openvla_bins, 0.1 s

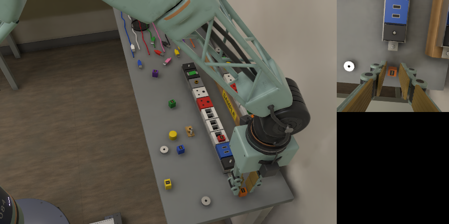R 206 201 833, -1 62 78, 98 -15 13, 30. Base. Camera 817, 1 -62 -78

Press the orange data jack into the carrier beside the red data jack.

128 128 128 128 128 128 44 128 128 128
